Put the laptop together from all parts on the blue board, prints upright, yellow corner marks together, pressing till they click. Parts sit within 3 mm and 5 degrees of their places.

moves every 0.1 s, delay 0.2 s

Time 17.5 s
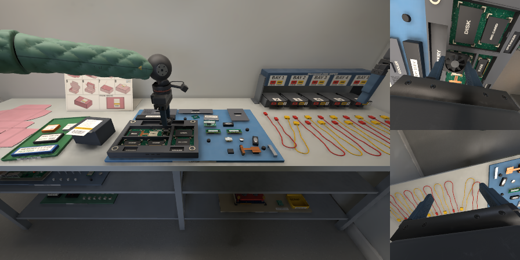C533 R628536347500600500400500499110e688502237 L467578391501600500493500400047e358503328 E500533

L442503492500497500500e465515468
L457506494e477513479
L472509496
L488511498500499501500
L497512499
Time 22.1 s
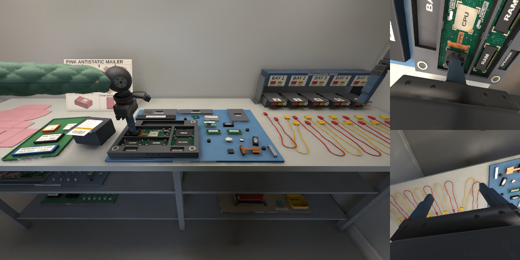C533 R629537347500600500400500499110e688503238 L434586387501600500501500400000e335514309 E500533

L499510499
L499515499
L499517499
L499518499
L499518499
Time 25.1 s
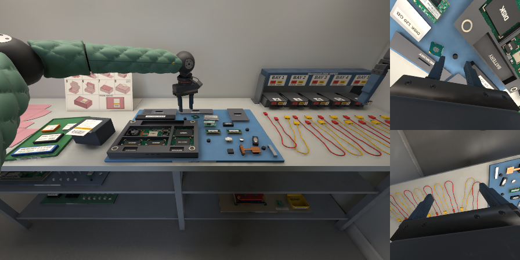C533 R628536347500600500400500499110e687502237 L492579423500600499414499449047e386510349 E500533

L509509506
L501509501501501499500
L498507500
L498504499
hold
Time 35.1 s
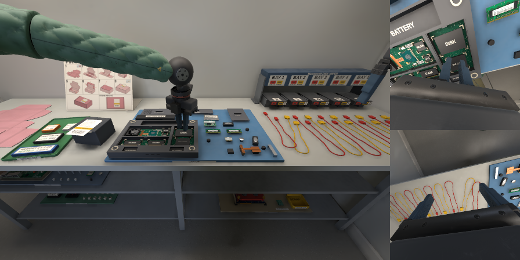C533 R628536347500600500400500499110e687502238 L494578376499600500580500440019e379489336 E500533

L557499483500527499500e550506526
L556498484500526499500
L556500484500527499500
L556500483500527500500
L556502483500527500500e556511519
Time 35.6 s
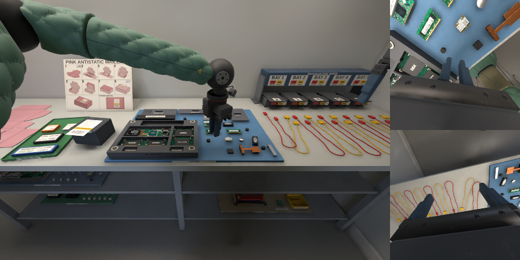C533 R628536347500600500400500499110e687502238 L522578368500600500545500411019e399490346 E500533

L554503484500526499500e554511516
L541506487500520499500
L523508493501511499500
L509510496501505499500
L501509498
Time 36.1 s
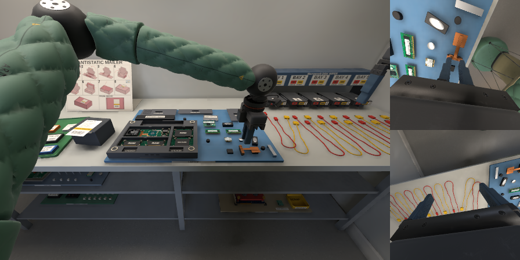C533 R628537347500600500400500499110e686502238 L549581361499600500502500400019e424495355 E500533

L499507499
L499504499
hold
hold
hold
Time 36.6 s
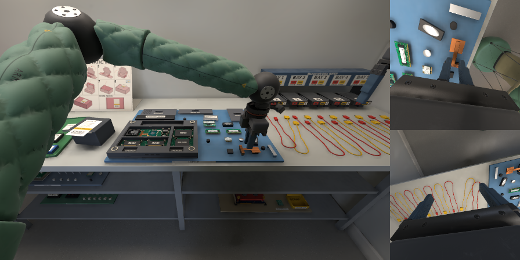C533 R628537347500600500400500499110e687502238 L550586360500600500500500400019e428498356 E500533

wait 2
L499501500500501500500
L500504501500502500500
L500509501
L499511500
L499509500
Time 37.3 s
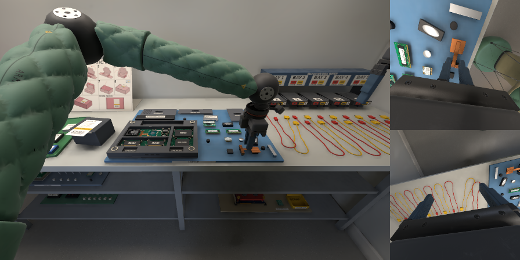C533 R628537347500600500400500499110e687502238 L550587361500600500499500400019e428499357 E500533

L499504500
hold
hold
L499499499500500500481
hold
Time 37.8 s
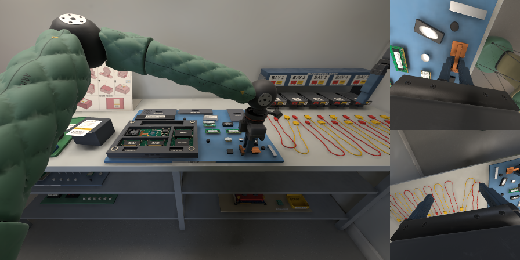C533 R628537347500600500400500499110e687502238 L550591361500600500498500400019e429501358 E500533

hold
L499498499
hold
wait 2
L499494499
L499488499
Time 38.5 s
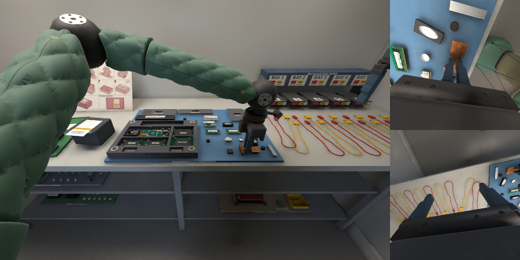C533 R628537347500600500400500499110e687502238 L550591361500600500498500400009e429501358 E500533

L499478499
L498472499
L491475501e493491495
L480483504
L461489508
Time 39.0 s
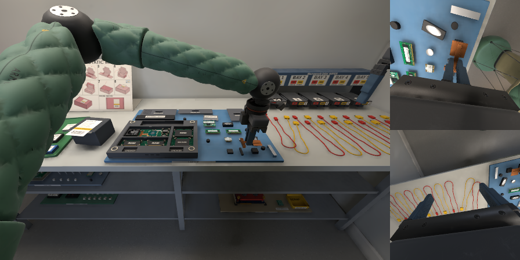C533 R628537347500600500400500499110e687502238 L550582361500600500498500400009e427498356 E500533

L444492513
L437495514e446506490
L436496515e445506487
L439497514500499500500e449508486
L438498515e448510483
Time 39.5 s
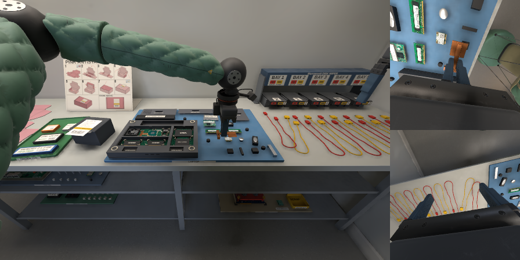C533 R628536347500600500400500499110e687501238 L524577367501600500498500400009e404496351 E500533

L437499514e449512481
L438499514e452513480
L437498514e453514478
L438499514e457514477
L438499515500499501500e459515476
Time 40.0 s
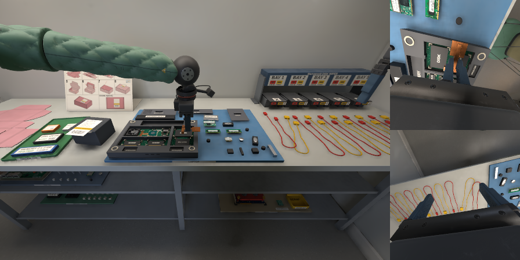C533 R628536347500600500400500499110e687502238 L491577376501600500499500400009e374501339 E500533

L437500515e460515474
L437502514e463516474
L440503514e467516475
L456506510e478513483
L472509506e488511492
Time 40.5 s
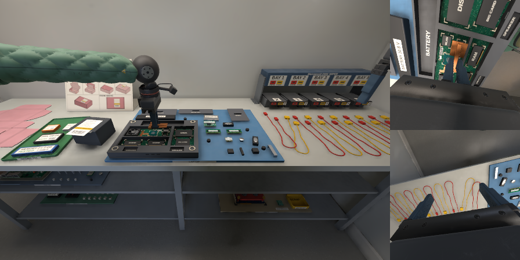C533 R628536347500600500400500499110e688503238 L457578384500600500500500400009e349508323 E500533

L488511502e496508500
L496512500e501507504
L500509499e502505505
L500505499e502503504
L499502499
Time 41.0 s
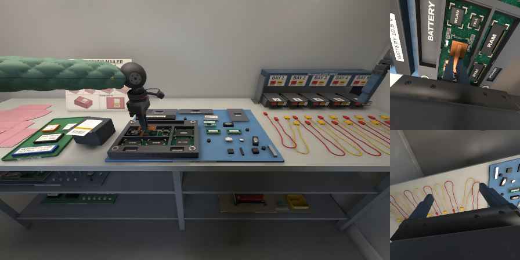C533 R629536347500600500400500499110e688503238 L447584387500600500500500400009e342513317 E500533

hold
hold
hold
L500502499
L500505499
L500505499
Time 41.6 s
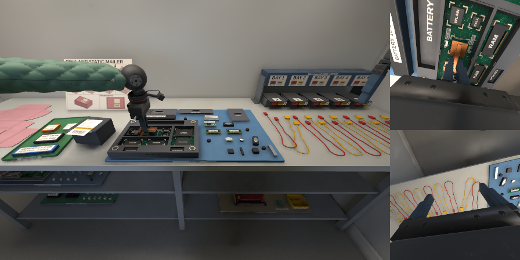C533 R629536347500600500400500499110e688503238 L447585387500600500500500400009e342514318 E500533

L499504499
L499503499
L499502499
L499501499
L499501499500499499510
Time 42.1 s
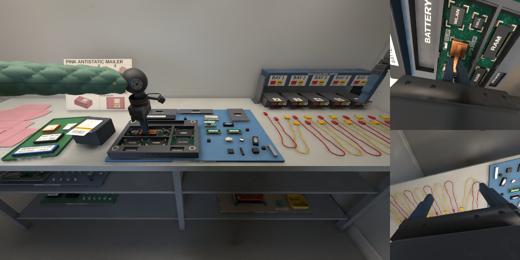C533 R628536347500600500400500499110e688503238 L447588387500600500500500400009e342515318 E500533

L500500499500499499504
L500499499500500500500
hold
L499498499
L498494499
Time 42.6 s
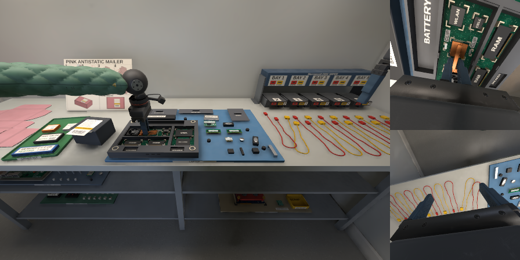C533 R629536347500600500400500499110e688503238 L447589387500600500501500400013e342516318 E500533

L500491499
L511493499
L521497499
L516499499
hold
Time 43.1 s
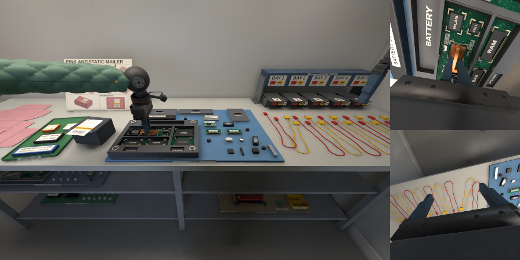C533 R629536347500600500400500499110e688503238 L452587387500600500501500400013e345514321 E500533

hold
L498498499500500500487
hold
hold
hold
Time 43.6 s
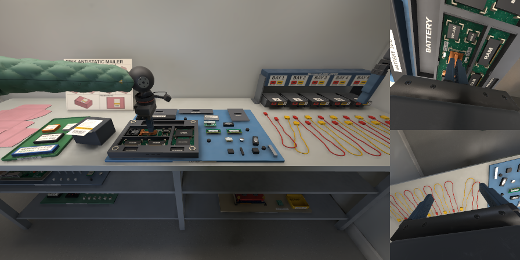C533 R628536347500600500400500499110e688502238 L453586387500600500501500400000e346514322 E500533

L499500499
L498504499e502501503
L498508499e502501503
L499510499
L499514499500500500500
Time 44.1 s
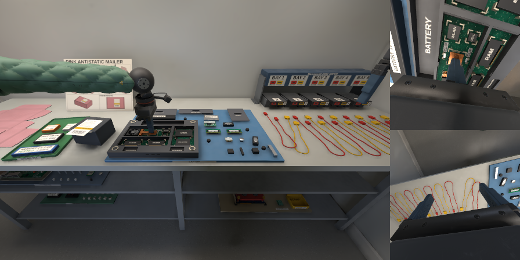C533 R628536347500600500400500499110e688503238 L453588387500600500501500400000e346514322 E500533

L499516499
L499518499
hold
L499516499
L499509499
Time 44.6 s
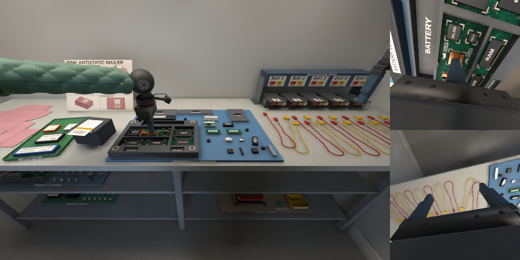C533 R628537348500600500400500499110e688502239 L453588388500600501501501400000e346514323 E500533

L499503499
L499501499
hold
hold
hold
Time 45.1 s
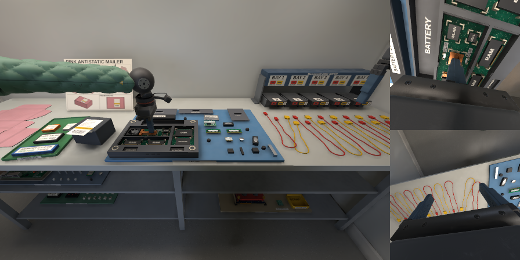C533 R628536348500600500400500499110e688502238 L453588387500600499501499400000e346514322 E500533

L499498499
L499494499
L499487499
L501481498501500500521
L509481496500497500500e508490505
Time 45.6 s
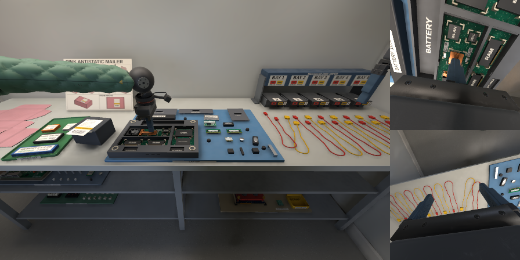C533 R628536347500600500400500499110e688502238 L453586387500600500501500400000e346514322 E500533

L520485494500492500500e516488511
L539490490500485500500e529485521
L555494486500480500500e540482528
L563495484500477500500e548480531
L564496483500476499500e551482530
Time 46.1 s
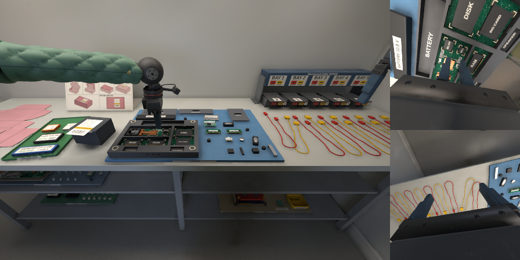C533 R629536347500600500400500499110e688503238 L466579384500600500517500401021e353508325 E500533

L563497483500476499500e554483529
L562498483500476500500e557483527
L562499483500476500500e560484524
L563499484501477499500e561486521
L563499484501476499500e563487519
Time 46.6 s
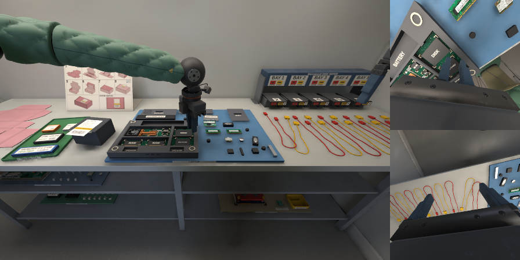C533 R628536347500600500400500499110e688502238 L501578375499600500558500419021e380496340 E500533

L562498484500476499500e565487515
L562498484500476499500
L563499483500476499500
L563500483500477500500
L562500484501477500500e569492502
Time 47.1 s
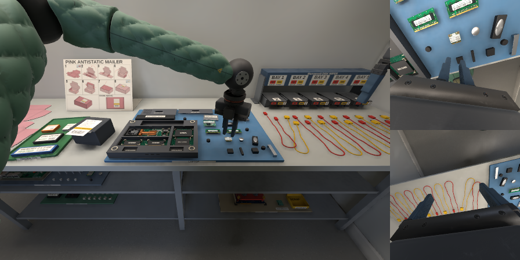C533 R628536347500600500400500499110e687502238 L536578367500600500588500453021e413486348 E500533

L563501483501476499500e571493498
L560502484500477499500e568497496
L544506488500483499500e552504498
L525508493501490499500
L510510497500495499500
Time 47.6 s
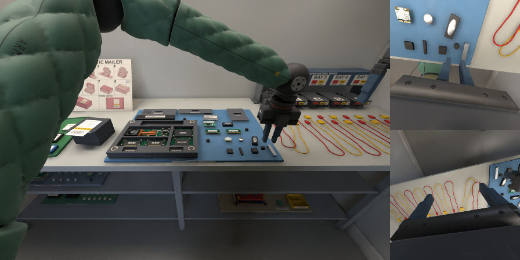C533 R627536347500600500400500499110e686502238 L570580359499600500600501494021e449481348 E500533

L502510499
L499507499
L499504499
hold
hold
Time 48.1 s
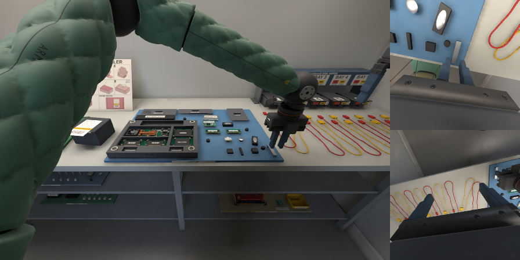C533 R627536347500600500400500499110e686501238 L575585358500600500600500501021e457483348 E500533

hold
hold
hold
L499503499
L498507499
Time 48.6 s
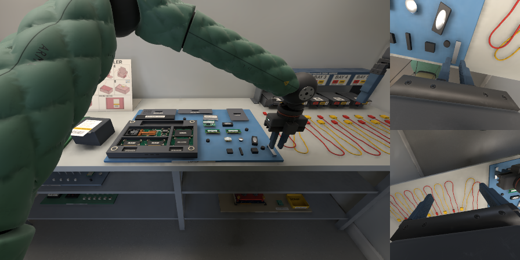C533 R627536347500600500400500499110e686501238 L574585358500600500600500501021e457483348 E500533

L498510499
L499511499
L499509499
L499504499
hold
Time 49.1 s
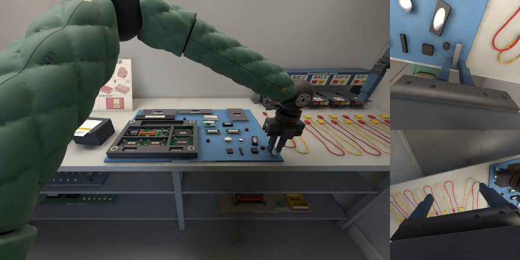C533 R627536347500600500400500499110e686501238 L574591358500600500600500501021e458485349 E500533

L499499499501500500479
hold
hold
hold
hold
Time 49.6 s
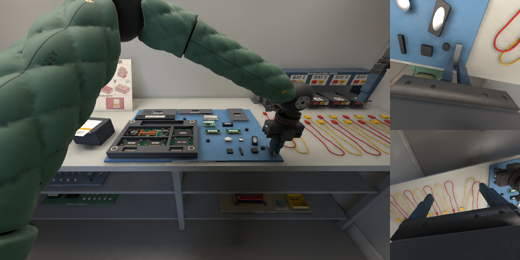C533 R627536347500600500400500499110e686501238 L574591358500600501600500501011e458485349 E500533

hold
L499493499
L499486499
L499474499
L497467499
L490472501
L479482504
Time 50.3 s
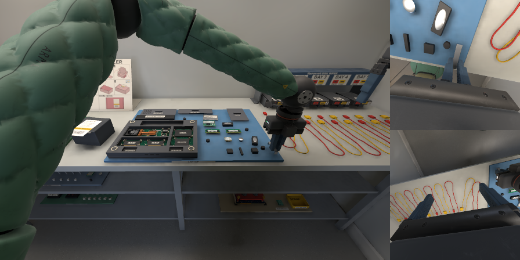C533 R627536347500600500400500499110e686501238 L574586358500600501600500501011e457483348 E500533

L460489508
L443492511
L436495512e447499499
L436496512e449501497
L436497513e447503496
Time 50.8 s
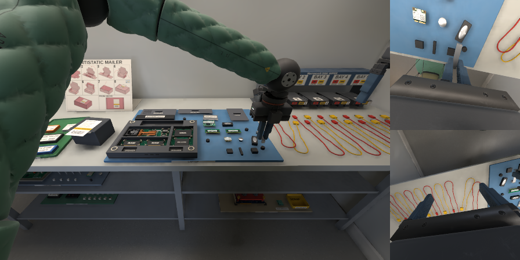C533 R627536347500600500400500499110e686501238 L558577362500600501600500501011e438478346 E500533

L438498513e448506495
L437499513e448507493
L437499512e448508490
L437499512e449510488
L435499513e448512485
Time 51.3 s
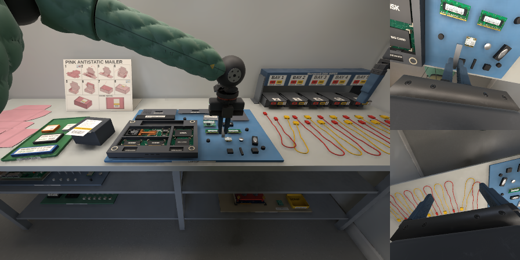C533 R628536347500600500400500499110e687502238 L523576369500600501600500501011e407478341 E500533

L437498512e451513484
L436498513e451514482
L436499513e453515481
L437500513e456516480
L435502513e457518478
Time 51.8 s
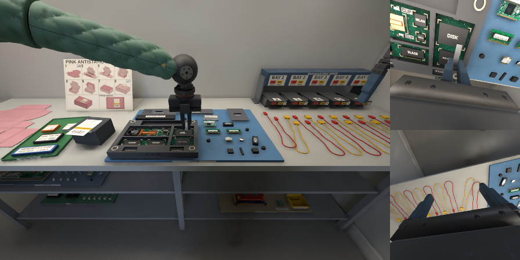C533 R628536347500600500400500499110e687502238 L489576376500600501600500501011e376483330 E500533

L439503512e462518479
L454506508e475515486
L472509505
L488513502
L497515500
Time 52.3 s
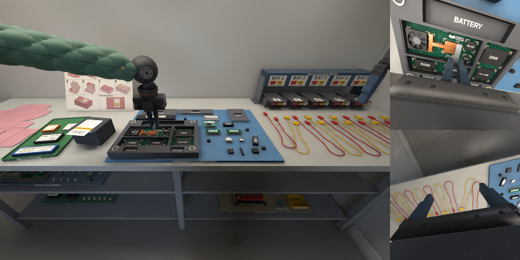C533 R628536347500600500400500499110e688503238 L458578383501600501600499501011e354492317 E500533

L499512499
L499506499
L499502499
hold
hold
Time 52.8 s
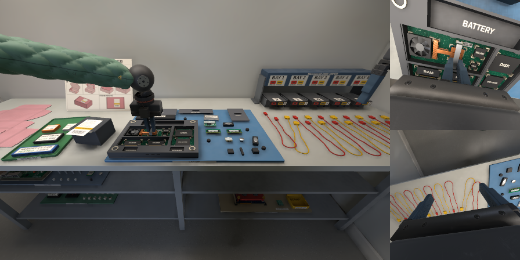C533 R628536347500600500400500499110e688502238 L454585383500600501600500501011e352495317 E500533

L500502499
L500505499
L500505499
L499503499
L499501499
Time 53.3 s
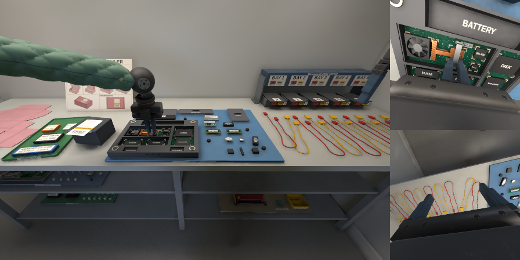C533 R628536347500600500400500499110e688502238 L455587383500600501600500501011e352496318 E500533

L499500499500500500510
L499500499500500500504
hold
hold
L499498499
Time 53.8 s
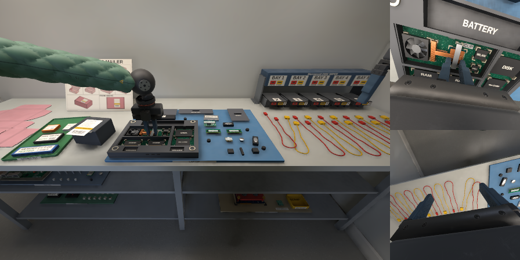C533 R628536347500600500400500499110e688502238 L455588383500600501600500501015e352496319 E500533

L499495499
L499493500
L499495505
L500498510e508500508
L500499508e508500508
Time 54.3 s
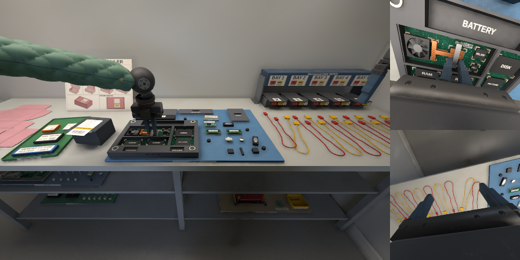C533 R628536347500600500400500499110e688502238 L455586384500600501600500501015e352496318 E500533

Le505500505
hold
L499499498500500500485
hold
L499499499
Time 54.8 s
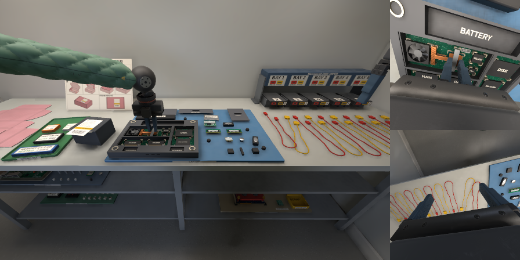C533 R628536347500600500400500499110e688502238 L455586387500600500600500501015e353495319 E500533

hold
L499499499
L499503499
L499508499
L499510499
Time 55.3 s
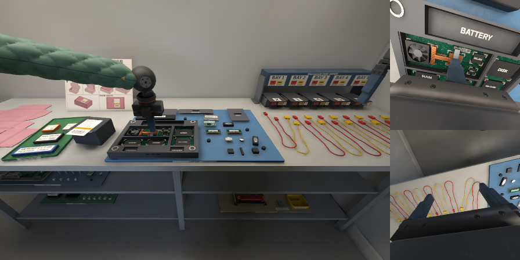C533 R628536347500600500400500499110e688502238 L455586387500600500600500501000e353495320 E500533

L499513499
L499516499
L499517499
hold
L499516499
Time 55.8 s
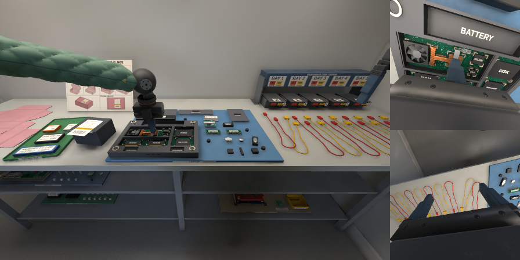C533 R628537348500600500400500499110e688502239 L455588388500600501600500501000e353497321 E500533

L499510499
L499503499
L499502499
L499501499
hold
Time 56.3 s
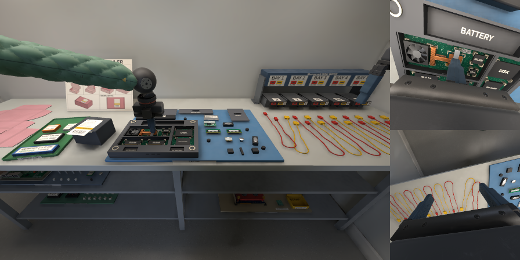C533 R628536348500600499400500499110e688502238 L455587387500600500600500501000e353496321 E500533

hold
L499499499
L499495499
L499488499e503495500
L501482499500500500539e504492500
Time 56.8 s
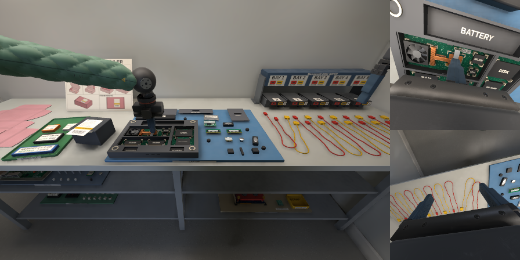C533 R628536347500600500400500499110e688502238 L455587387500600500600500501000e353496320 E500533

L509482497e509492504
L520486496e517492511
L539490495e531490521
L557492494e544487529
L565495493e552488533
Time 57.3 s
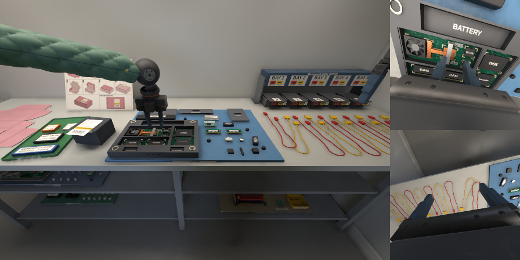C533 R628536347500600500400500499110e688503238 L461580386500600500600500501039e356492320 E500533

L564496492e553490531
L564498491e555492529
L563499492e557495527
L564500492e559497526
L564500492e559499524
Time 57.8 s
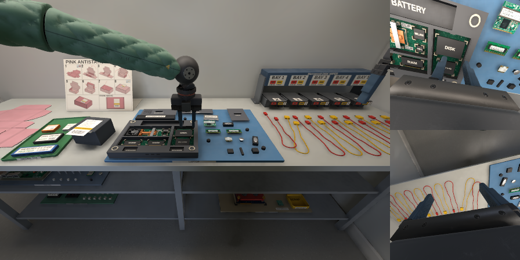C533 R628536347500600500400500499110e687502238 L496578382499600500600501501039e382484335 E500533

L563502492e560502522
L560503493e558504519
L546506494e546507515
L527508496e530509511
L511510498e516509508
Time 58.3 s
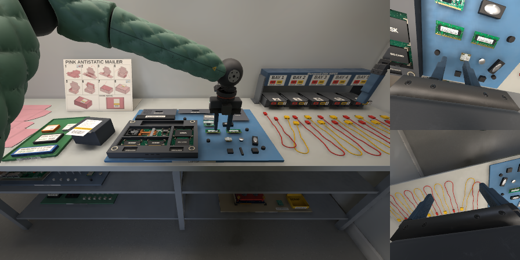C533 R628536347500600500400500499110e687502237 L530580379499600500600501501039e413482346 E500533

L501509499
L498507499
L499504499
hold
hold
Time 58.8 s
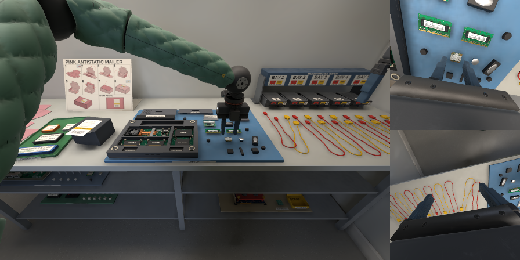C533 R628536347500600500400500499110e687501238 L535585378500600500600500501039e421484348 E500533

hold
hold
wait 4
L499502499500499499500
L499505498500497499500
L499509498
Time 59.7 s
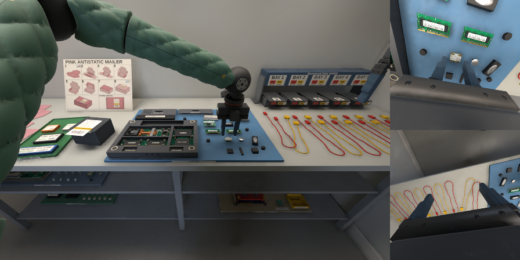C533 R628536347500600500400500499110e687502238 L535585378500600500600500501039e421485349 E500533

L500511498
L500509499
L499505499
L499502499
hold
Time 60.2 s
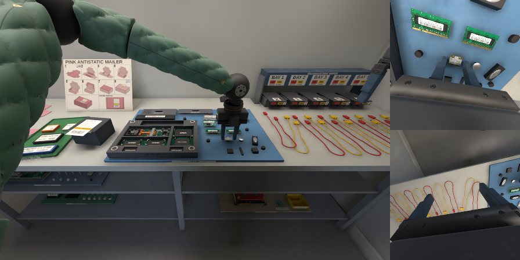C533 R628536347500600500400500499110e687502237 L536591378500600500600500503039e421487350 E500533

hold
L499499499501500500497
L499499499500500500497
L499498499500500500500
L499498500500500500497
